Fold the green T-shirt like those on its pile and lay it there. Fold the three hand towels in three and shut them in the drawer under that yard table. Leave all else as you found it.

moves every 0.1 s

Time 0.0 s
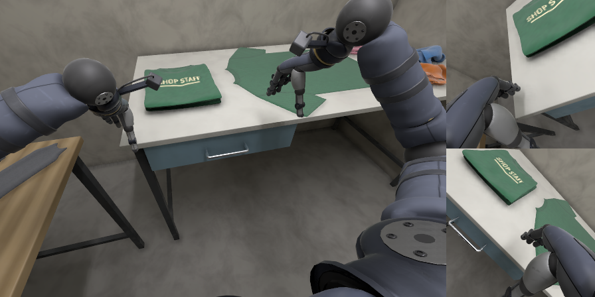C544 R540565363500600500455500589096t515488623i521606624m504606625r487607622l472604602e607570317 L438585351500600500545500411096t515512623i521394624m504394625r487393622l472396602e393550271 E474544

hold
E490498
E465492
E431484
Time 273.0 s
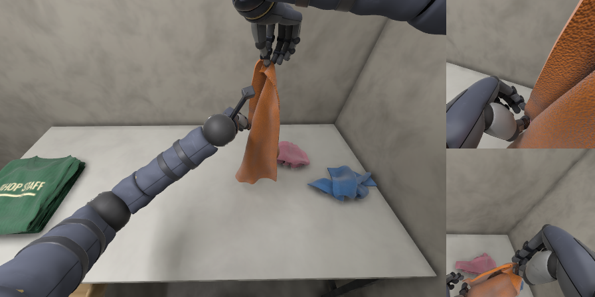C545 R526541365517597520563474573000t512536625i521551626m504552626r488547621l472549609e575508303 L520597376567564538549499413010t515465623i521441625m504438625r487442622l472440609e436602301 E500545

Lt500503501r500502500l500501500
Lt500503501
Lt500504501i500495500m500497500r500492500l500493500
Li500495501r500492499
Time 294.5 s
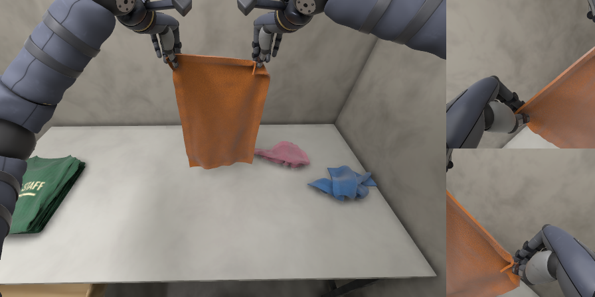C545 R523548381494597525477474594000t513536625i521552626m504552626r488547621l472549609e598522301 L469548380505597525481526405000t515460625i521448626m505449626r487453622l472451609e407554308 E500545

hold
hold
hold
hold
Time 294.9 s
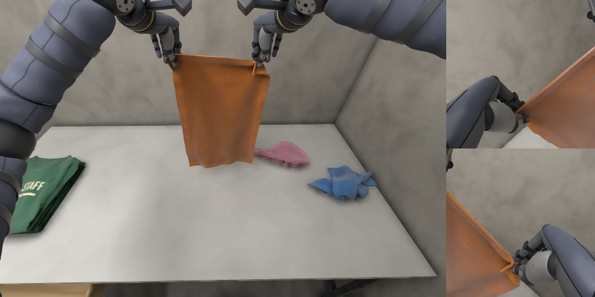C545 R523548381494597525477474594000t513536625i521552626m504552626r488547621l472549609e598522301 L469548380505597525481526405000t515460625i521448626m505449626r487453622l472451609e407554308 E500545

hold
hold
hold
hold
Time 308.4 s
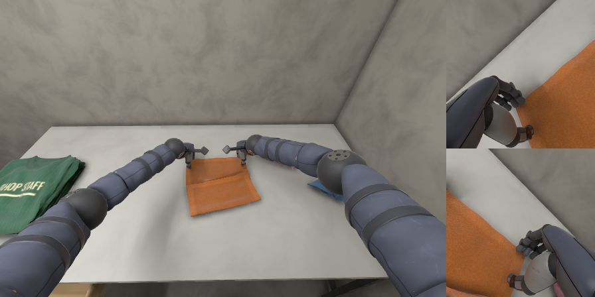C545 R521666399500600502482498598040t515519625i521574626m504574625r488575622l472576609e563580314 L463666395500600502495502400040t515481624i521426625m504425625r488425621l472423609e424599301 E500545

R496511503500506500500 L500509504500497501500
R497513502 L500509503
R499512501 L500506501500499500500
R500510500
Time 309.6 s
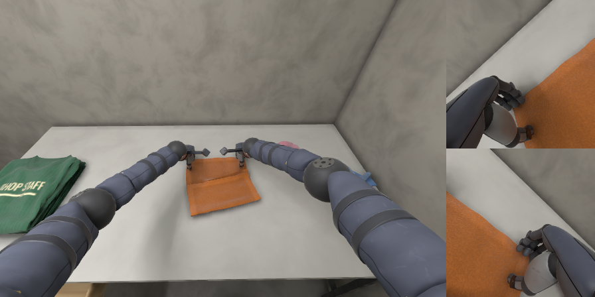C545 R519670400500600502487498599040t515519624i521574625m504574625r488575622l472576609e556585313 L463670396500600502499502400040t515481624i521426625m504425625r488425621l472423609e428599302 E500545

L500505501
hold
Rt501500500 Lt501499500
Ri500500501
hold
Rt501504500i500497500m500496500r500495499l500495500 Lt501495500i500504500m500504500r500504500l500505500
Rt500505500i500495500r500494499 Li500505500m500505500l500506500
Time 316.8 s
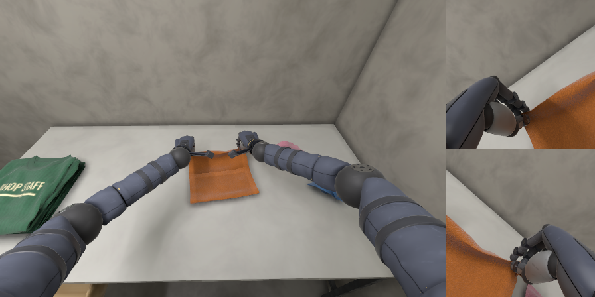C545 R521654409490591540478459588000t519540624i526552626m504549625r488547622l473549609e574587310 L465654400497593537506538408000t515463625i521448626m504449626r488453621l472451609e421605295 E500545

R505492486502498500500e523496496 L506493483506499500500
R506495483503498501500e524500493 L506495480506499500500
R505497481504499501500 L504496479506499501500
R504499478505500502500 L504498478507500501500
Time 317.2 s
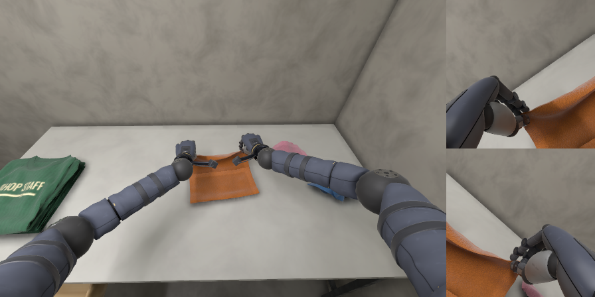C545 R523652401488589545477454586000t519540624i526552626m504549625r488547622l473549609e584587306 L467652391496589546507546412000t515463625i521448626m504449626r488453621l472451609e417609289 E500545

R504499478506500502500 L503499478507500500500
R503500478507500502500 L503500478506500500500
R503503478507500502500 L504503478506500501500
R504506479507500502500 L504506479507500501500
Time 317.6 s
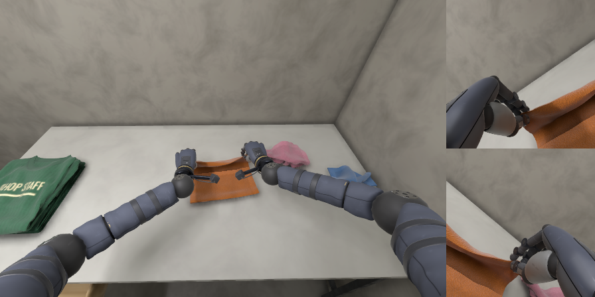C545 R525652392486583554479445580000t519540624i526552626m504550625r488547622l473549609e593595298 L469652382495583555507555417000t515462624i521447626m504449626r488453621l472451609e413614282 E500545

R503508480507499502500 L504509480507500500500e497510485
R503511481506499502500e507515483 L503512480507500500500e498509486
R503513481506500501500e505514484 L503513481506500501500
R503514481506500501500e503515484 L503513482506500501500
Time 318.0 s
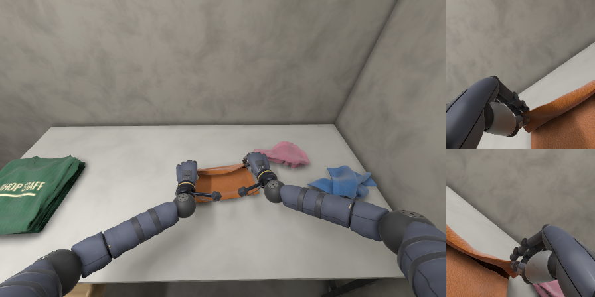C545 R526657383484577561479437575000t519540624i526552626m504550625r488547622l473549609e596602291 L470657373494577563506563423000t515462624i521447626m504449626r488453621l472451609e413618275 E500545

R503514482506500502500e502515484 L503514483506500500500
R503514484505500502500 L503515483505500500500
R502514485504500501500 L503514485504500501500
R502513487504500501500 L502513487503500501500
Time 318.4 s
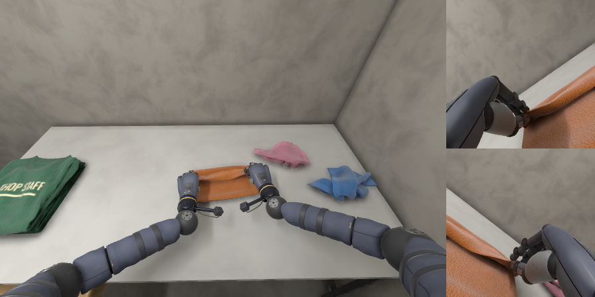C545 R527663377482572567481431570000t519540624i526552626m504550625r488547622l473549609e597608284 L472663367494572569505569428000t515462624i521447626m504449626r488453621l472451609e414622269 E500545

R501511490 L501511490503500500500
R501508494502500500500 L501507494
R500504497 L500504497
hold
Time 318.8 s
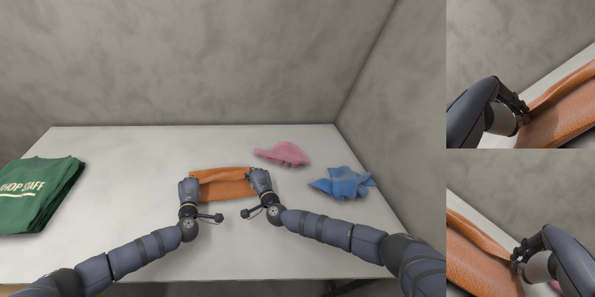C545 R528665374482570569481429568000t519540624i526552626m504550625r488547622l473549609e597610282 L472665364494571570506571429000t515462624i521447626m504449626r488453621l472451609e415623267 E500545

hold
L500500500
Rt501529486i494483493
R501499500499500500500t499518491i495490495m500500498r499507501l498506501 L500499500t502480491i499512495m500502497r499493501l499494501
R501498500t498496499i498508500m500514501r499516501l497517501 L500498501499500500500t501501498i500492500m500489500r499484501l498485501
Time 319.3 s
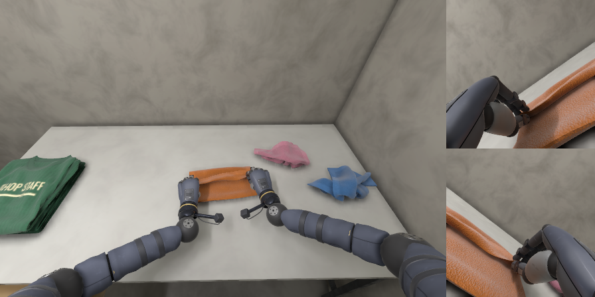C545 R528665374482571568481430569000t517541623i521555626m504551624r487550622l472552610e597610282 L472665364494571570506570429000t515462624i522446627m504447626r487450622l471448610e415623267 E500545

R500497501499500500500t498480501i501515500m500519501r500527502l499524500 L500497501t500516500i499482499m500477501r499473502l499478501
R500497501498500500500t498478501i499518499r500517500 L500497501499500500500t500520501i499482500m500480500r500483500l501480499
R501497501m500514500r501508498 L500497501499500500500t500518501i499485499r501492499
R501497501499501500500t500493500i500507499m500507500r501504498l502505499 L500497500499500500500t500507500i500494499r501496498l502494499
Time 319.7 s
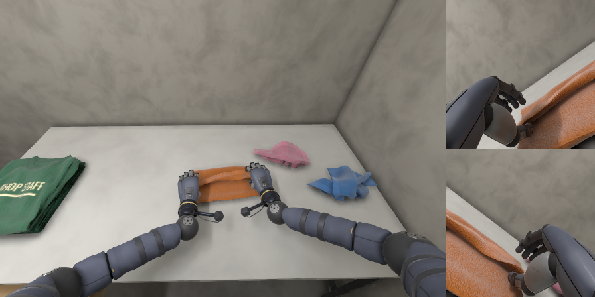C545 R528664374482572567481431570037t515521624i521573625m504571625r487570622l471574610e598609282 L472664365494572569506569428038t515480624i521427626m504426626r487430622l472426609e414623267 E500545

R500498500499501500500t500499500i500501500 L500498500498500499500m500500499
R500498500498500500500r500503500 L500498501
R500497501 L500497501499500500500r500499500
R501497501499500499500 L500498500
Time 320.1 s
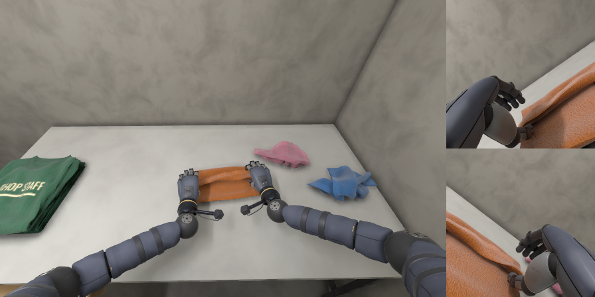C545 R528663375482574565481433571038t515520624i521573625m504573625r488574621l473576609e598608282 L472663365494574567506568427038t515480624i521426625m504427625r488426621l473424609e414623267 E500545

L500499500
L500499500
hold
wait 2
R500500497498499500500 L501500497498500500500
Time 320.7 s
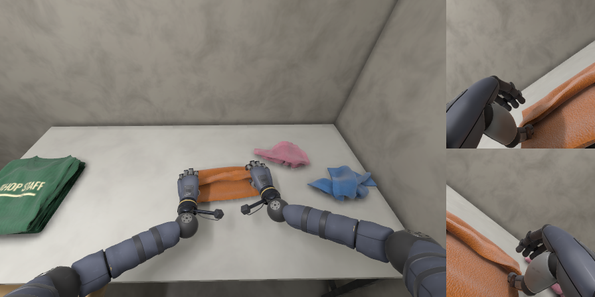C545 R528663375483574565481433572038t515520624i521573625m504573625r488574621l473576609e599608283 L472663365494574567506568427038t515480624i521426625m504427625r488426621l473424609e413623267 E500545

R500499494496499499500 L502499494496501500500
R500498491495498498500 L503499491494502500500
R500498488493497498500 L503498488492503499500
R500498486491496498500 L503498487491504499500
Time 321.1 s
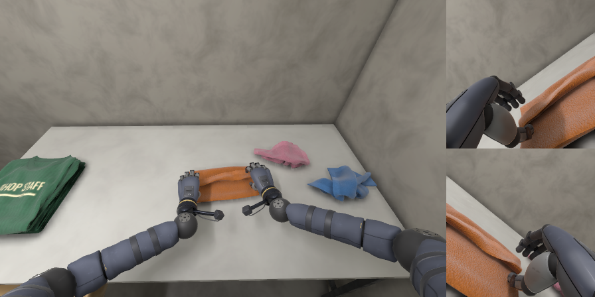C545 R528663370483580558477439576038t515520624i521573625m504573625r488574621l473576609e602605282 L473662361496579561504561421038t515480624i521426625m504427625r488426621l473424609e411622266 E500545

R499497486490496497500 L504498487490504500500
R500498488490496496500e510481510 L504498489489504500500
R500499491490496496500 L504499492489504500500e492492509
R499500493489497496500 L504500494488503500500
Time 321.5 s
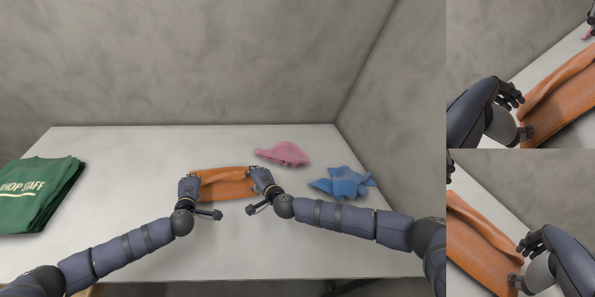C545 R528662365484588544470453583038t515520624i521573625m504573625r488574621l473576609e606597286 L475662356500588547499547412038t515480624i521426625m504427625r488426621l473424609e407619268 E500545

R499500494489498496500 L504499495488502500500
R499500495489498496500 L503500495488502500500
R499500495489497496500 L503500496489503501500
R498501496489497496500 L503501497489503501500
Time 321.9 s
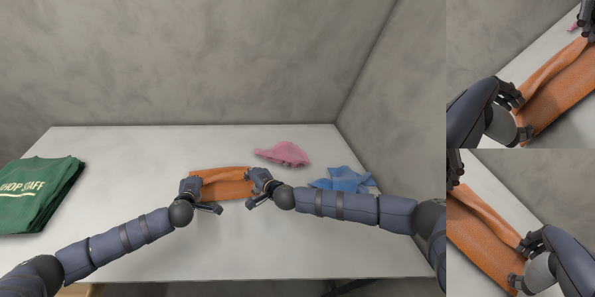C545 R528662362488595529464469588038t515520624i521573625m504573625r488574621l473576609e607589292 L477662353501595531496531405038t515480624i521426625m504427625r488426621l473424609e406616272 E500545

R498502497489498496500 L502502498488502501500
R498502498490498496500 L502502499489502500500
R498502499491498496500 L502502500491502500500
R499501500493499497500 L502501500493501500500
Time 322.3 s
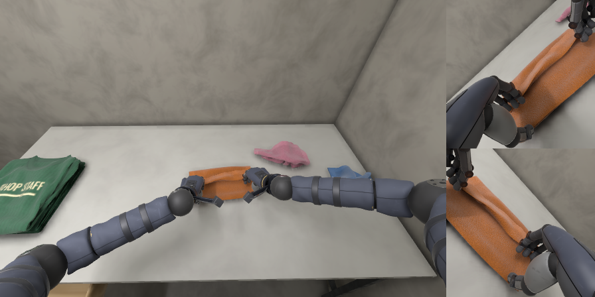C545 R527663360494599514459485590038t515520624i521573625m504573625r488574621l473576609e604582298 L478663351501599515492515401038t515480624i521426625m504427625r488426621l473424609e407614276 E500545

R499501500495499498500 L501501500495501500500
Re496493506
L500500500499500500500
L500500500
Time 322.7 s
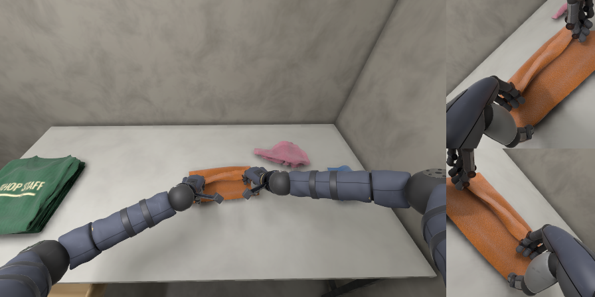C545 R527664360495599509458490590038t515520624i521573625m504573625r488574621l473576609e602579300 L478664351501599510492510401038t515480624i521426625m504427625r488426621l473424609e407613278 E500545

hold
R500501499 L500501500
R501506495 L500506499500500501500
R502511491 L500510497
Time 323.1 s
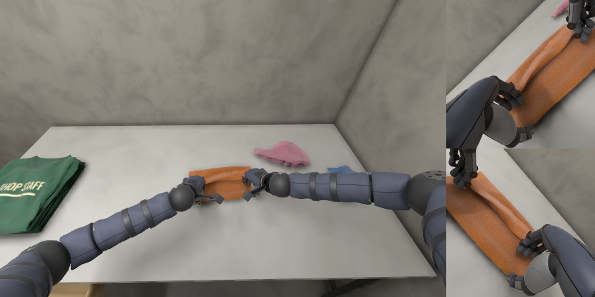C545 R527665358495599509458490590038t515520624i521573625m504573625r488574621l473576609e602580300 L478665351500600510491510401038t515480624i521426625m504427625r488426621l473424609e407613278 E500545

R502514493 L500510497
R501511498 L500507499501500500500
L500503500
R499501500
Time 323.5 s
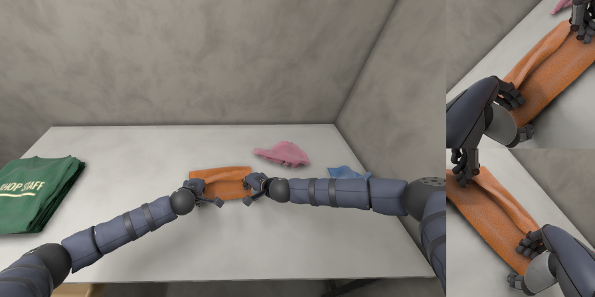C545 R527669357495599509458490590038t515520624i521573625m504573625r488574621l473576609e602583299 L478668351500599511491511401038t515480624i521426625m504427625r488426621l473424609e408614277 E500545

R499502500 L500501500
L500502500
R500502500i500501500 L500502500
L500502500
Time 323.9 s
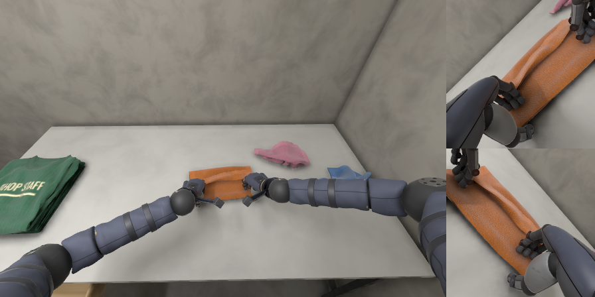C545 R527669357495599510459489590038t515520624i521573625m504573625r488574621l473576609e602584299 L478668351500599511492511401038t515480624i521426625m504427625r488426621l473424609e408615277 E500545

R500503500 L500503500
R500503500500500499500
Rm501501501 L500502501
R500504500i501501500 L500502501
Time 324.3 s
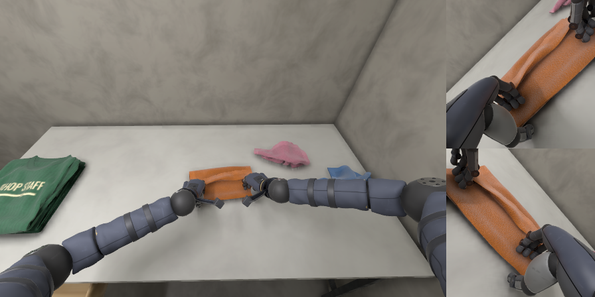C545 R527669357496599510458489590038t515520624i521573625m504573625r488574621l473576609e602584299 L478669351500599511491511401038t515480624i521426625m504427625r488426621l473424609e408615277 E500545

Lm500500501
hold
Rt499500501 Li500501501
hold
Rm499501501
Ri499500500 L500502501
Rm499501500 L500503501m500499500
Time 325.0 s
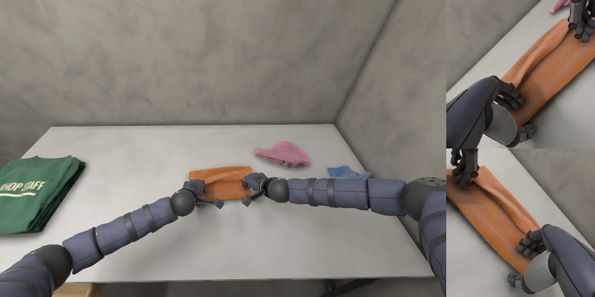C545 R527669358496599510458490590038t515521625i521574625m504573626r488574621l473576609e602584299 L478669351500599511491511401038t515480624i521427626m504427625r488426621l473424609e408615277 E500545

Rm500501500 L500503501
L500503501i500500499
Lm499499500
Rt500499499 L500504501
Lt500499501
hold
Rm500501500 Lm500499501
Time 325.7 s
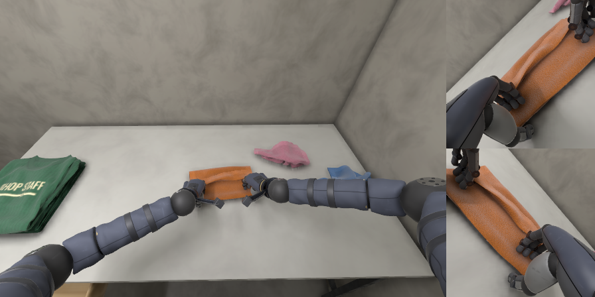C545 R527669358496599510458489590038t515520624i521574625m504573625r488574621l473576609e602584299 L478669351501599511491511401038t515480625i521427625m503427625r488426621l473424609e408615277 E500545

hold
Ri501499500 Lt500499500
hold
Rt500503500i500496500m500497500r500496500l500495500 L500504501t500494500i500503501m501504500r500504500l500504500
R501504502i500495500m500496500r500495500 L499504502t500493500i500504501m500505500r500505500l500505500
R500504503t500504500m500495500l500495500 L499503503i500505500m500506500
R500504503i500495500m500496500r500495500l500495500 L499503503t500494500i500507500m500506500r500505500l500505500
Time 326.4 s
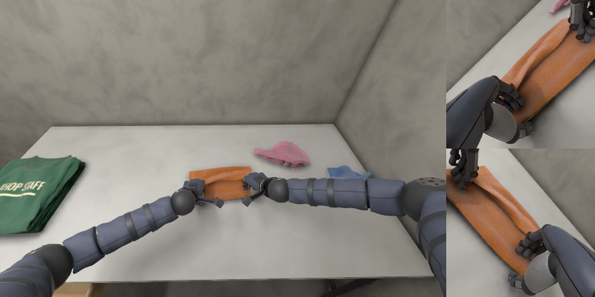C545 R527669358496599510458489590033t515522624i521570625m504570625r488569621l473571609e601584299 L478669352500599511491511401029t515474625i521430626m504431626r488430621l473429609e409615277 E500545

R501503502t500503500i500495500m500496500r500496500l500495500 L499503503t500494500i500507500m500506500r500505500l500505500
R501504502t500503500i500495500m500496500r500495500l500495500 L499503503t500494500i500506500m500506500l500505500
R501504503t500503501i500495500m500496501r500495500l500495500 L499504502t500494499i500508499m500506499r500505500l500505500
R501504503t500503501i500495500m500496501r500495500l500495500 L499504502t500493499i500508499m500506499r500504500l500505500
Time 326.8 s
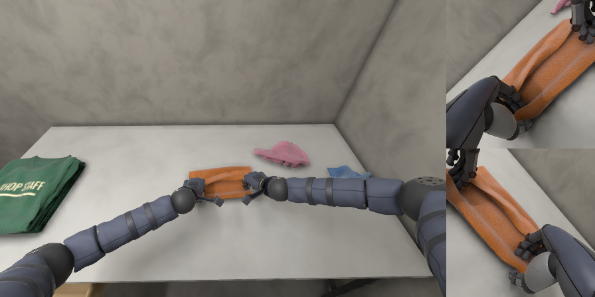C545 R527669359496599510458489590024t515526624i521564625m504565625r488564621l473565609e601584300 L478669353501599511491511401017t515469625i521437626m504437626r488436621l472435609e409615277 E500545

R501505503t500504500i500495500m500496500r500495500l500496500 L499504503m500506499r500505500l500505500
R501505503t500506500i500495500m500495500r500495500l500496500 L499504503t499495500i500506500m500505500r500505500l500505500
Rt500506500i500494500m500496500r500495500l500496500 L498504502t499494500i500506500m500505501r500505500l500505500
R502505502t500505500i500494500m500496501r500495500l500495500 L498504503t499497499i500506499m500505500r500505500l500505500
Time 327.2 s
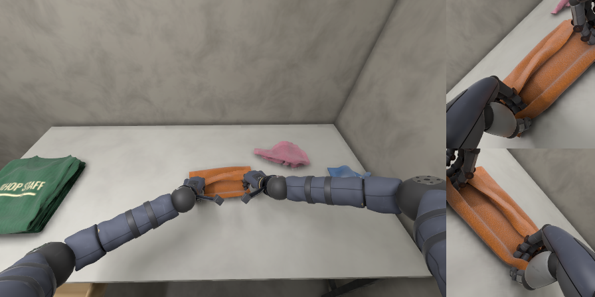C545 R526669360496599510458489590014t515531625i522559626m504560625r488558622l472560609e600584300 L478669354501599511491511401010t516467626i521442626m504442626r488442622l472441609e409615278 E500545

R502505503t500506500i499494500m500496501r500495500l500495500 L498505503t499498499i500508499m500506500r500505500l500505500
Rt500507499i499493499m500495500r500495500l500495500 L498505502i500507499m500507499r500505500l500505500
Rt500508499i500492499m500495500r500495500l500495500 L498504501i500507499m500504499r500505500l500506500
Rt500504499i500497499m500494500r500495500l500495500 Lt500493499i500503499r500507500l500505500
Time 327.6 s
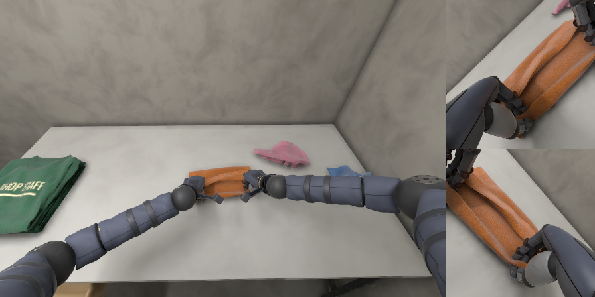C545 R526669361495599510458489590009t515532626i521555627m504556626r487552622l472553609e600584301 L478669355501599511491511401007t516469626i521448626m504446626r487448622l472447609e410615278 E500545

Rt500510497i499494498m500498499r500496500 Lt501482495i499509497m501505498
Rt502524492i498487495m500494497r500496500l501497500 Lt502470489i498514494m501508496
R503505500t504536486i498482492m500492495 Lt503463484i498517492m501511495
R503505500t505538484i498480491m500491496 L498504500i499518492
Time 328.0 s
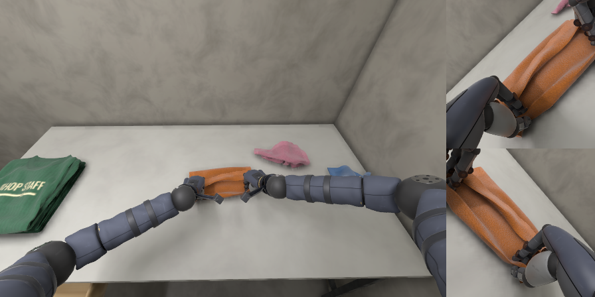C545 R526669361496599510458489590002t514536624i522552626m504553625r487548622l473549609e600584301 L478669355501599511491511401002t516465625i520449626m504447626r487453622l472451609e410615278 E500545

hold
Rm501492497 Lt503466484m500511495
Ri495480491 L498504501i499520491
Rt504532485
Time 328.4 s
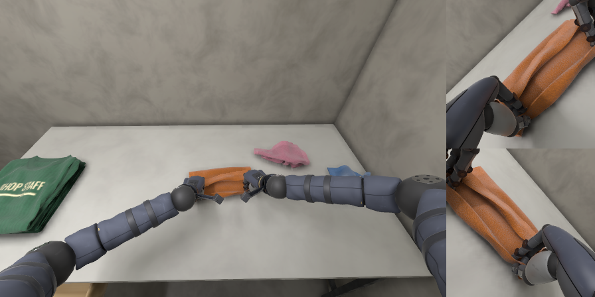C545 R526669361496599510458489590000t515538624i524553627m504553625r487548623l473549609e600584301 L478669355501599511491511401001t515464625i520449626m503447626r487453622l472451609e409615278 E500545

hold
hold
R502501503 L498500503t503466484
R501497505 L498495505499501500500
R501490508499501500500 L498489508
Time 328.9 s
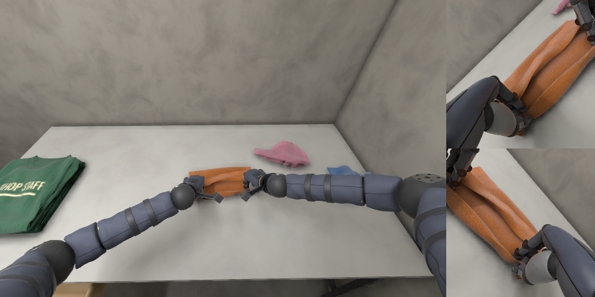C545 R526668362496599510458489590000t515538624i524554627m504553625r487548623l473549609e600583301 L478668355501599510491510401001t516464625i522449626m503447626r487453622l472451609e409614279 E500545

R500483510 L498483510500501500500
R500478510500502500500 L498478510500502501500
R500476509 L498475510
R500474509500502500500e501480506 L498475509500502500500
